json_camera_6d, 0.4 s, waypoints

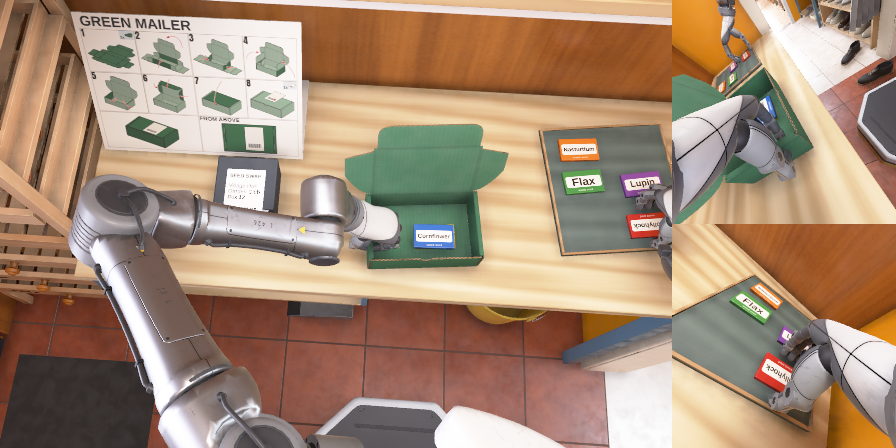R 623 -1 1287, 1 33 94, -6 -94 33, 64, tips 12 11 134, 25 90 136, 7 91 136, -11 91 131. L 71 45 1263, -8 33 94, -100 0 -9, 0, tips 17 -35 122, 20 -55 122, 7 -48 68, -11 -47 61. Base. Camera 1246, -1 -33 -94
{"right": {"position": [0.623, -0.001, 1.287], "rotation": [-0.998, 0.061, -0.013, -0.062, -0.943, 0.328], "gripper": 0.064, "thumb": [0.012, 0.011, 0.134], "index": [0.025, 0.090, 0.136], "middle": [0.007, 0.091, 0.136], "ring": [-0.011, 0.091, 0.131]}, "left": {"position": [0.071, 0.045, 1.263], "rotation": [0.033, 0.944, -0.328, -0.996, 0.004, -0.089], "gripper": 0.000, "thumb": [0.017, -0.035, 0.122], "index": [0.020, -0.055, 0.122], "middle": [0.007, -0.048, 0.068], "ring": [-0.011, -0.047, 0.061]}, "base": [0.000, 0.000, 0.000]}

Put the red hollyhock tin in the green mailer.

{"right": {"position": [0.623, -0.006, 1.298], "rotation": [-0.998, 0.061, -0.014, -0.062, -0.943, 0.328], "gripper": 0.064, "thumb": [0.012, 0.010, 0.134], "index": [0.025, 0.090, 0.135], "middle": [0.007, 0.092, 0.136], "ring": [-0.011, 0.091, 0.131]}, "left": {"position": [0.071, 0.045, 1.263], "rotation": [0.032, 0.944, -0.328, -0.996, 0.002, -0.092], "gripper": 0.000, "thumb": [0.017, -0.057, 0.112], "index": [0.024, -0.035, 0.108], "middle": [0.007, -0.048, 0.068], "ring": [-0.011, -0.046, 0.061]}, "base": [0.000, 0.000, 0.000]}
